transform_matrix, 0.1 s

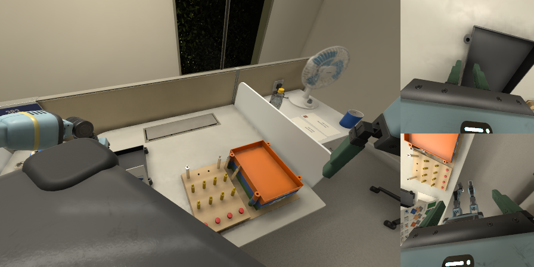R 346 -116 454, 0 0 -100, 0 -100 0, 110. L 248 647 72, -1 0 -100, 77 -63 -1, 28. Base. Head 32 44. Camera 128 43 658, 61 38 -69, 53 -85 0
right matrix: 1.000 -0.005 -0.001 0.346 -0.005 -1.000 0.000 -0.116 -0.001 0.000 -1.000 0.454; gripper: 0.110
left matrix: 0.632 0.775 -0.005 0.248 0.775 -0.632 0.004 0.647 0.000 -0.007 -1.000 0.072; gripper: 0.028
base: 0.000 0.000 0.000
head: 0.560 0.768

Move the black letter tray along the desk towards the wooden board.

right matrix: 1.000 -0.005 -0.001 0.347 -0.005 -1.000 0.000 -0.116 -0.001 0.000 -1.000 0.455
left matrix: 0.632 0.775 0.002 0.246 0.775 -0.632 0.009 0.646 0.008 -0.004 -1.000 0.058; gripper: 0.023
